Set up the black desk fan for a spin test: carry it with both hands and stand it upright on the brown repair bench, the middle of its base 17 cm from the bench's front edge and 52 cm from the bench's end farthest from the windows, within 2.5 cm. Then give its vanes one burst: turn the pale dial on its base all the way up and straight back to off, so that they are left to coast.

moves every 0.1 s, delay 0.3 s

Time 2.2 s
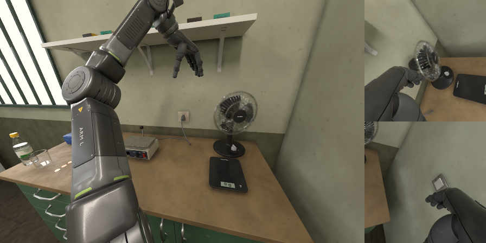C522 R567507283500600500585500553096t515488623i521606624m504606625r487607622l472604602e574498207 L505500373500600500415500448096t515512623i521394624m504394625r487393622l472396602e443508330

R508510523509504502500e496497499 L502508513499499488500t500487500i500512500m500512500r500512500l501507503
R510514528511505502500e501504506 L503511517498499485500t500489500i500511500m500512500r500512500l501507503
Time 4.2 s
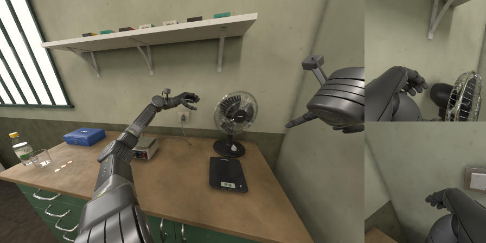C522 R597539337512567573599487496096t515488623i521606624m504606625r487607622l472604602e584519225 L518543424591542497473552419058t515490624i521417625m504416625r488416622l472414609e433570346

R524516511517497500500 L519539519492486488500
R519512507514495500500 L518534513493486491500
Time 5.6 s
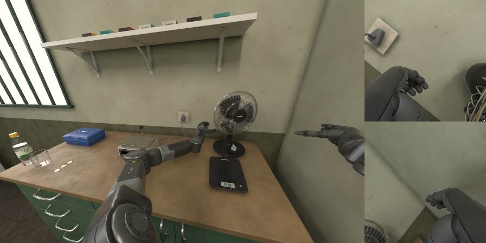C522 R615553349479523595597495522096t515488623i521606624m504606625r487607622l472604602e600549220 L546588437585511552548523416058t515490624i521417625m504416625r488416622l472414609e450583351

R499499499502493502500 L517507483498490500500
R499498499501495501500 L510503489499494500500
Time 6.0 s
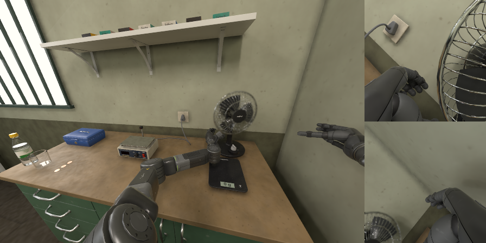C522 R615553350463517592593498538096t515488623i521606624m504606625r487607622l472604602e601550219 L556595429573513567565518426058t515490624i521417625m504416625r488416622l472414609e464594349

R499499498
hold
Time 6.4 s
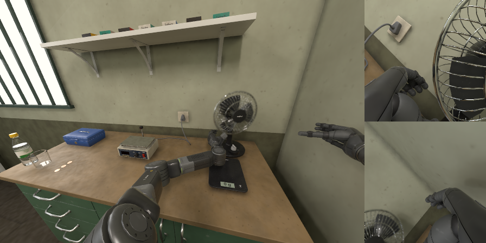C522 R615553350460516590591498541096t515488623i521606624m504606625r487607622l472604602e600548219 L558596427570514570567518428058t515490624i521417625m504416625r488416622l472414609e468597349

R499498497 L500497498
R499497496 L499496498
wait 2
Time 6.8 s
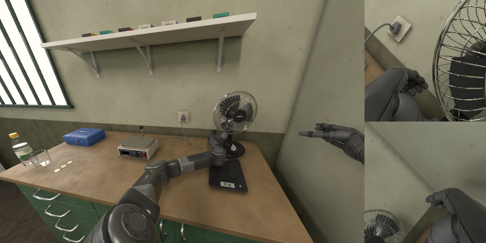C522 R615553350460516590591498540096t515488623i521606624m504606625r487607622l472604602e600548219 L558596427570514570567518428058t515490624i521417625m504416625r488416622l472414609e468597349

hold
L506501495500497500500
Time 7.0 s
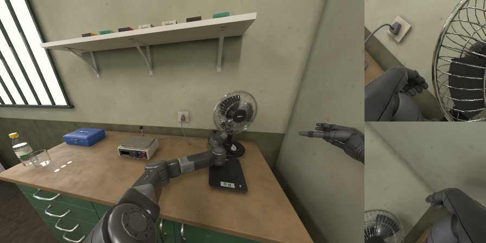C522 R615552349460516590591498540096t515488623i521606624m504606625r487607622l472604602e601548218 L557595427570514570567518428058t515490624i521417625m504416625r488416622l472414609e468596349

L513504491499494500500
L521506488499492500500
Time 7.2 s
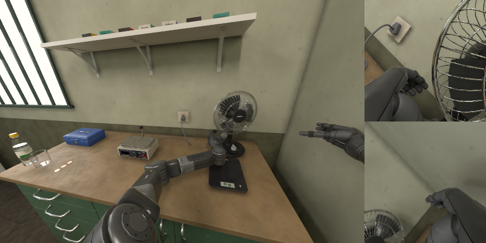C522 R615552349460516590591498540096t515488623i521606624m504606625r487607622l472604602e601548218 L557595427570514570567518428058t515490624i521417625m504416625r488416622l472414609e468596349

L525507489499491500500
L528508495499491500500
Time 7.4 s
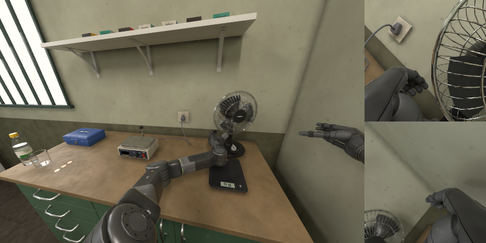C522 R615552349460516590591498540096t515488623i521606624m504606625r487607622l472604602e601548218 L559596426569514571569518430058t515490624i521417625m504416625r488416622l472414609e470597348

L527507504500492500500
L523506512
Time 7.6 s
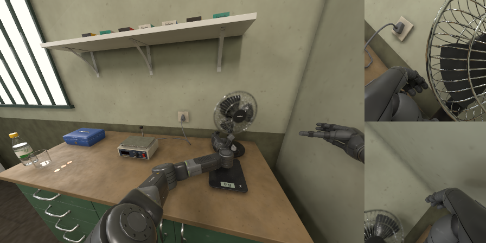C522 R615552349460516590591498540096t515488623i521606624m504606625r487607622l472604602e601548218 L563598424564515575573517434058t515490624i521417625m504416625r488416622l472414609e476599347

L516504515
L510501514499500500500
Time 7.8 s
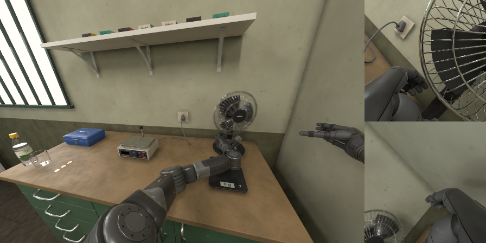C522 R615552349460516590591498540096t515488623i521606624m504606625r487607622l472604602e601548218 L569600424559515579577517439058t515490624i521417625m504416625r488416622l472414609e485601345

L507500510
hold
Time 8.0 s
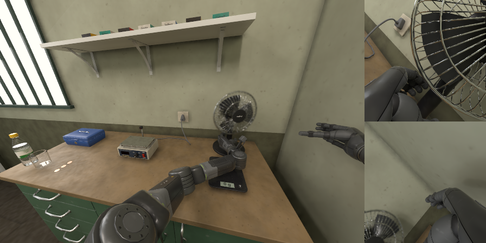C522 R615552349460516590591498540096t515488623i521606624m504606625r487607622l472604602e600548218 L573601427557515581579517441058t515490624i521417625m504416625r488416622l472414609e494601343

hold
hold
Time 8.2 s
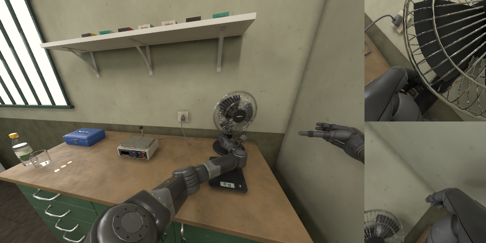C522 R615552349460516590591498540096t515488623i521606624m504606625r487607622l472604602e600548218 L575602430557516580579516441058t515490624i521417625m504416625r488416622l472414609e498600342

L499498499t500495500i500505500m500505500r500505500l500504500
hold
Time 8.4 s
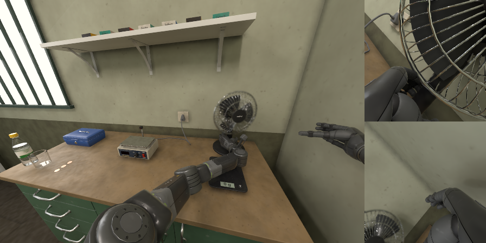C522 R615552349460516590591498540096t515488623i521606624m504606625r487607622l472604602e600548218 L576602431557516580579516441058t515490624i521417625m504416625r488416622l472414609e500599341

Lt500495500i500505500m500505500r500505500l500504500
Lt500496500i500505500m500505500r500505500l500504500
Lt500496500i500505500m500505500r500505500l500504500
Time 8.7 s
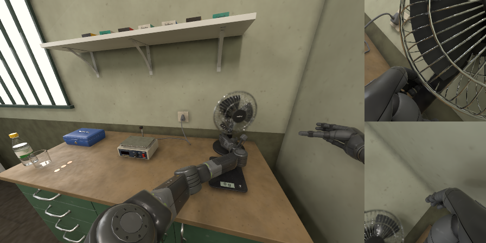C522 R615552349460516590591498540096t515488623i521606624m504606625r487607622l472604602e601548218 L576602431557516580579516441056t515489624i521418625m504417625r488417622l472415610e500599342

Lt500496500i500505500m500505500r500505500l500504500
Lt500496500i500504500m500505500r500505500l500504500
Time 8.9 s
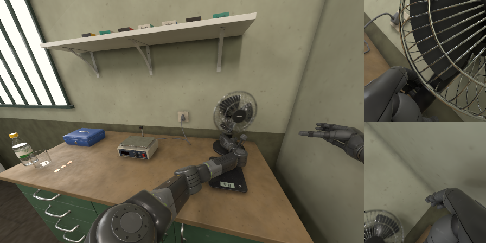C522 R615552349460516590591498540096t515488623i521606624m504606625r487607622l472604602e601548218 L576602431557516580579516441049t515485624i521422625m504421625r488421622l472418609e500599342

Lt500496500i500504500m500505500r500505500l500504500
Lt500496500i500504500m500505500r500505500l500504500
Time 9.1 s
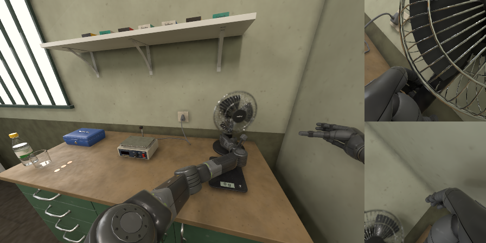C522 R615552349460516590591498540096t515488623i521606624m504606625r487607622l472604602e600548218 L576602431557516580579516441043t515483624i521425625m504424625r488424622l472421609e500599342

Lt500496500i500504500m500505500r500505500l500504500
Lt500496500i500504500m500505500r500505500l500505500
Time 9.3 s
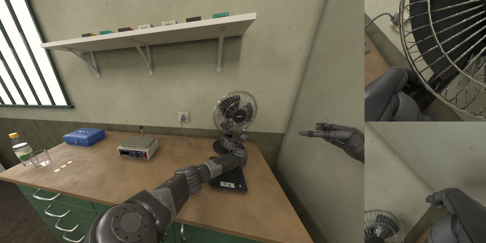C522 R615552349460516590591498540096t515488623i521606624m504606625r487607622l472604602e600548218 L576602431557516580579516441038t515481624i521428625m504427625r488427622l472423609e500599342

Lt500496500i500504500m500505500r500505500l500505500
Lt500496500i500499500m500505500r500500499l501505500
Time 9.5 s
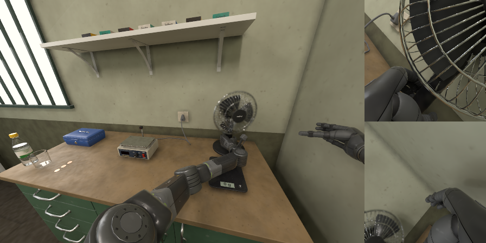C522 R615552349460516590591498540096t515488623i521606624m504606625r487607622l472604602e600548218 L576602431557516580579516441033t515478624i521430625m504431625r488430622l472426609e500599342

Lt499495500i500499500m500501500r500499500l501506500
R500499498 Lt499495500m500499499l500506500
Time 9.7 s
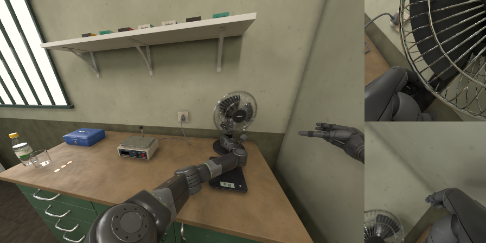C522 R615552349460516590591498540096t515488623i521606624m504606625r487607622l472604602e601548218 L576602431557516580579516441028t515476624i521432625m504433625r488433622l472428609e500599341

Lt500495500l500501500
Lt500495500
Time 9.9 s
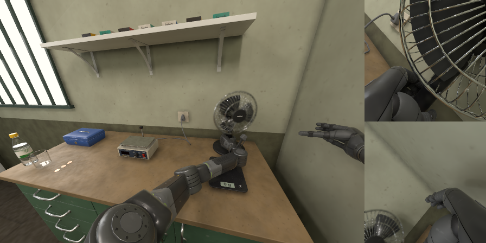C522 R615552349460516590591498540096t515488623i521606624m504606625r487607622l472604602e601548218 L576602431557516580579516441024t516474624i521433625m504436626r488434622l472432610e500599341

Lt501494498i500503499m500503499r500502499l500503499
Lt502482494i500510498m500507498r500504499l500503499
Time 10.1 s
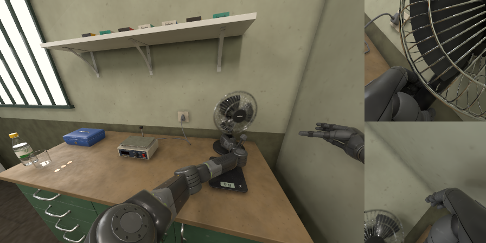C522 R615552349460516590591498540096t515488623i521606624m504606625r487607622l472604602e601548218 L576602431557516580579517441022t515471624i521432625m504435626r487432622l472434610e500599341

Lt503471487i499516495m500511496r500505498l500504499
Lt503469485i499517494r500505499
L499498497500500500500t503470486m501510496
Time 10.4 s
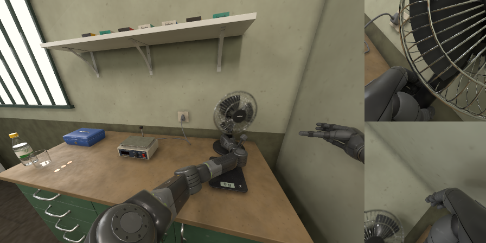C522 R615552349460516590591498540096t515488623i521606624m504606625r487607622l472604602e601548218 L576602431557516580579517441020t515468625i521432625m504434625r487432622l472433610e500599341

Lr501505499l501504499
Lt502472487i500515495
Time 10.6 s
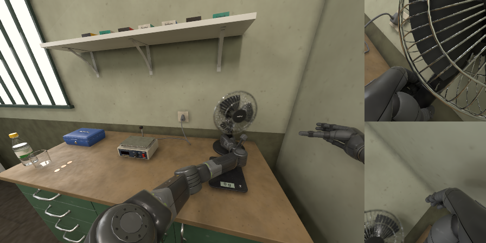C522 R615552349460516590591498540096t515488623i521606624m504606625r487607622l472604602e600548218 L576602431557516580579517441016t516466624i521435625m504436625r487434621l472433609e500599341

Lr501506498
L499497496
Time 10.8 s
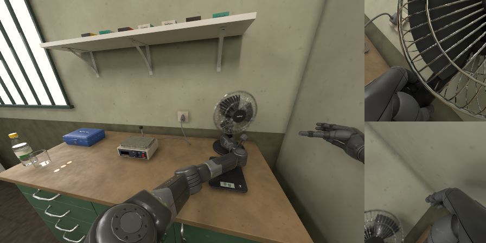C522 R615552349460516590591498540096t515488623i521606624m504606625r487607622l472604602e600548218 L576602431557516580578517440013t516464623i520436624m504437625r487434622l472433609e500598341

L503496494500501499500
L508495492500502499500
L513494489500507499500
L518494486500511499500
L520495484501515499500t502475488
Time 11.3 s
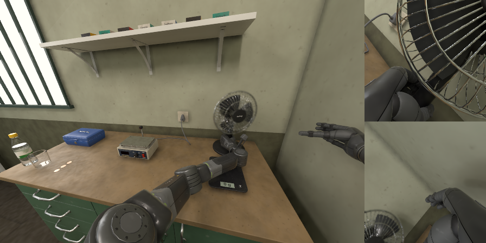C522 R615552349460516590591498540096t515488623i521606624m504606625r487607622l472604602e600548218 L576602431557517580578517440013t516464623i521436624m505437625r488434621l472433609e500598341

L523495483501517499500
L523496483500518499500
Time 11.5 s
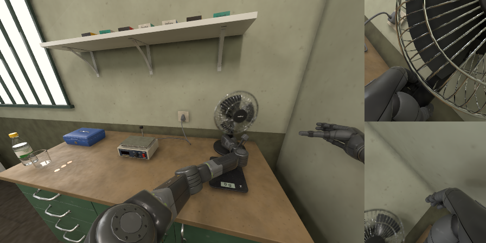C522 R615552349460516590591498540096t515488623i521606624m504606625r487607622l472604602e601548217 L579602430560517578576517438011t516463622i521436624m505437625r488434621l472432609e501599341

R498499498 L523495483500518499500
L522496483500518499500
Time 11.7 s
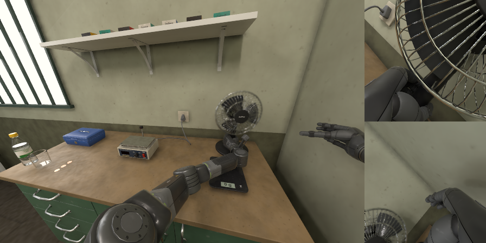C522 R615552349460516590592498540096t515488623i521606624m504606625r487607622l472604602e601548217 L582602428567517572570518431009t515462622i521437624m505439624r488435621l472431609e498599341

L524497481499518499500
L523497480499518499500t502478491m500506498l502507499
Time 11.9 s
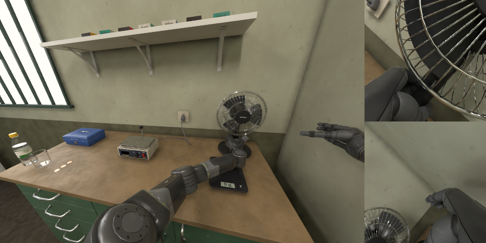C522 R615552349460516590592498540096t515488623i521606624m504606625r487607622l472604602e601548217 L587602425575516564561518423008t516461622i521437624m505439624r488435621l472431609e496600342

L524498477499519498500
L521498477499518498500
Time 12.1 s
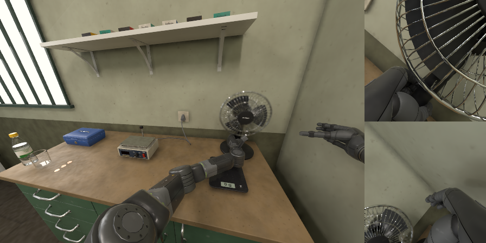C522 R615552349460516590591498540096t515488623i521606624m504606625r487607622l472604602e601548217 L591601423582516554552518416007t515460621i521437624m505440624r488435621l472430609e494599343

L516497479500517499500
R498498498 L517498476500518500500t501488495m500502500r500500501l501507499
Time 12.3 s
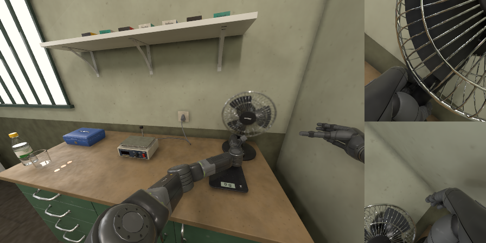C522 R615552349460516590591498540096t515488623i521606624m504606625r487607622l472604602e601548217 L595601420588517544541518411004t515459621i521438623m505441623r488436621l472429609e493599344

L515499475500518500500t501491496i499512497l500507499
L515499472500518500500m500503499r500501500
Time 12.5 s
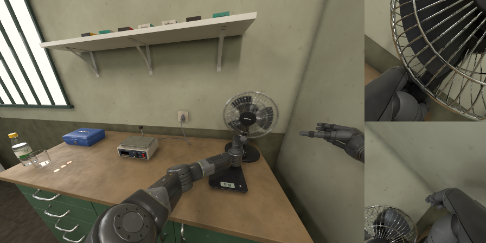C522 R615552349460516590591498540096t515488623i521606624m504606625r487607622l472604602e601548217 L599601417593516533531517406000t515452619i521439623m505445622r488439620l473429609e491599344

L513498473500517500500t501490496i500513497m500504499l500506500
L510498473500518500500i500514496r500502500
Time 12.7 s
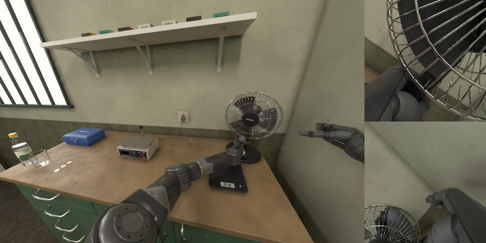C522 R615552349460516590591498541096t515488623i521606624m504606625r487607622l472604602e601548217 L601601414596516525522517404000t516449618i521440623m505444622r488440620l473430609e490598345

L509498472500518500500l500506500
L507499472500517500500t501488494i499514495m500504498
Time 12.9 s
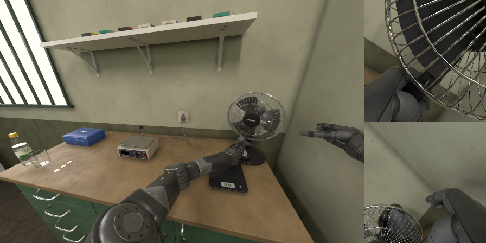C522 R615552349460516590591498540096t515488623i521606624m504606625r487607622l472604602e601548217 L605601408598516509507517402000t516450618i520440623m505445623r488440621l473432608e489598345

L507499472500517500500r500502500l500507499
L504499478500516500500e505504496
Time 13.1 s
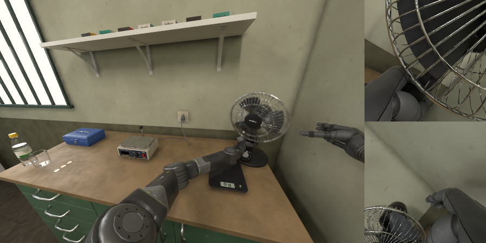C522 R615552349460516590591498540096t515488623i521606624m504606625r487607622l472604602e601548217 L606601403599515497495517402000t516451619i521441624m505446623r488441620l473432609e488597346

L501497488500513500500t500488495m500503499l500506499e508505495
L498496495500510500500r500502500l500505499e510503496
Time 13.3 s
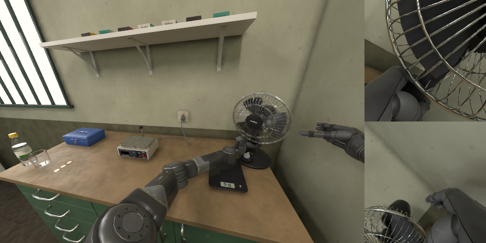C522 R615552349460516590591498540096t515488623i521606624m504606625r487607622l472604602e601548217 L608601399598515486483517403000t516451619i521441624m505447623r488441621l473433609e487597346

R498499498 L498496497500508500500i500513495e510500497
L498496498501505500500t501486494i500513495l501505499
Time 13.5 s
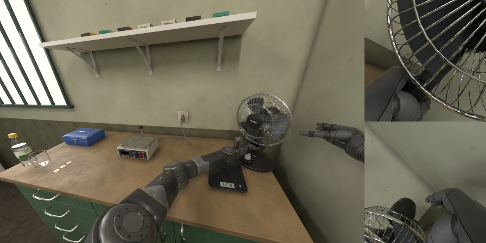C522 R615553349460516590591498540096t515488623i521606624m504606625r487607622l472604602e600548217 L609602394595515474471517406000t516451619i520442623m505447622r488443620l473436609e488598345

Lm500503498r500502499
hold
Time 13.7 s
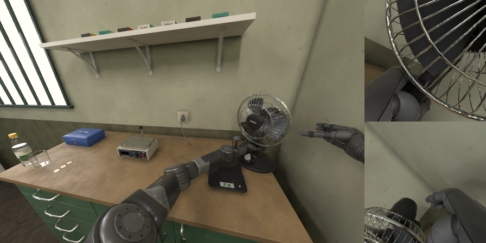C522 R614553349460516590591498540096t515488623i521606624m504606625r487607622l472604602e600548218 L609602393593515466464517408000t515452620i520443623m504448623r488443620l473437609e489599345

R499499498 Li499513495
Lm500503499
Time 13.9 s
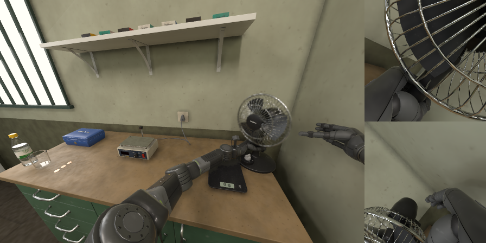C522 R615553349460516590591498541096t515488623i521606624m504606625r487607622l472604602e600548218 L609602393592515463460517410000t515452620i521443623m504448623r488445620l472437608e491599344

R496500503501500501500 Lt500493497i499507498m500501500l500502500
R492503511502500502500 Lt500499500i501500500m500499500l500500501
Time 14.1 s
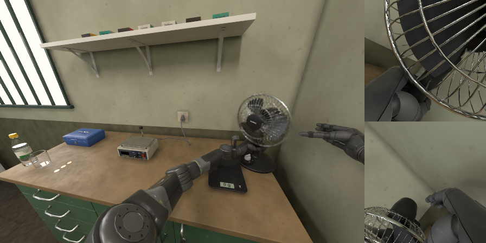C522 R615553349460516590591498540096t515488623i521606624m504606625r487607622l472604602e600548218 L609602393591515462460517410000t515452621i521443623m504448622r488446620l473437608e491599344

R486507520503499502500 Lt500501500i500499500r500499500l500499500
R483508527503499502500 Lt500501500i500499500m500498500r500498500l500499499
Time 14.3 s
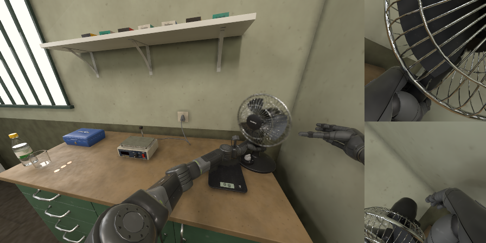C522 R615553349460516590591498540096t515488623i521606624m504606625r487607622l472604602e600548218 L609602393591515462460517410000t515453621i521443623m504448623r488446620l473437608e491599344

R483507530502500502500 L496497500t500502500i500499500m500498500r500497500l500498499
R485504528 L492498501t500502500i500498500m500497500r500496500l500497500
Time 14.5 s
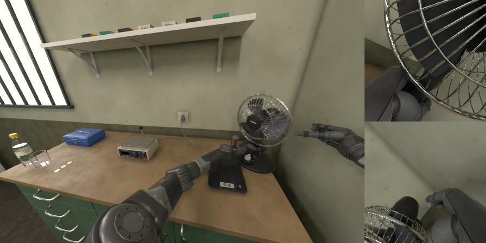C522 R613554353460514591591499541096t515488623i521606624m504606625r487607622l472604602e599550220 L609602393591515462460517410000t516454621i521442624m504447623r488446620l473436609e491599344

R487502523 L489499503t499514501i501490500m500489501r500490501l500493501
R490500517 L488500503t499519502i500488501m500488502r499489502l500492500
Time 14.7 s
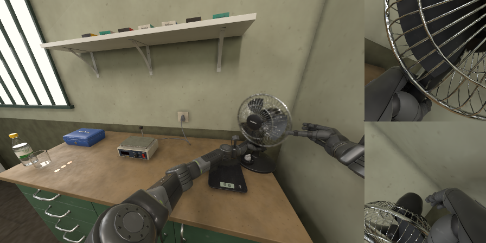C522 R610556359459512590591500542096t515488623i521606624m504606625r487607622l472604602e596553226 L609602393591515462460517410000t516455621i521440624m504446623r488445620l473435608e491599344

R493499511 L491500502t500519503i500488501m500490502l500492500
L496499500t500509502i499496501l500497500
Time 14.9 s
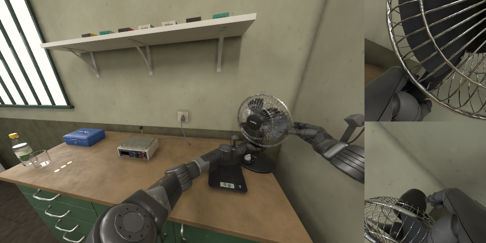C522 R607557365459511590591500541096t515488623i521606624m504606625r487607622l472604602e591554233 L608602393591515462460517410001t516457621i521438624m504444623r488442620l473432609e490599344

L499498500t500502501i500502501m500498501r500498500l500501500
R500499497 Li500505500l500504500
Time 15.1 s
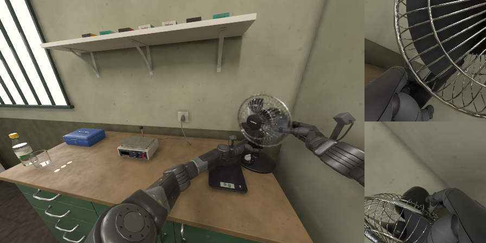C522 R605557368459511590591500541096t515488623i521606624m504606625r487607622l472604602e587554238 L606602394591515462460517410017t515466622i522431624m504437624r488436621l473428609e489599345

Rt500505501i500495501m500494500r500494500l500496502 Lt500494500m500504500r500505500l500505500
Rt500511501i500489501m500489500r500489500l500492504 Lt500495500i500506500m500505500r500505500l500505500
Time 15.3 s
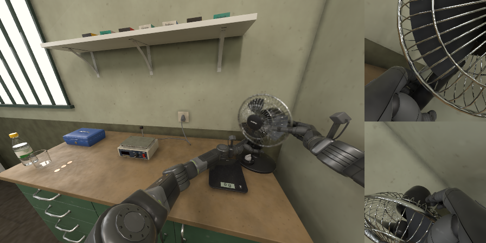C522 R605557370459511591591500541096t515488623i521606624m504606625r487607622l472604602e585553240 L605602394591515462460517410031t515476624i521426625m504433625r487432622l473425609e489600345

Rt500511501i500488501m500488500r500488500l500492504 Lt500496500m500505500r500505500l500505500
Rt500513500i500488500m500488500r500488500 Lt500496500i500505500m500505500r500500499l500500501
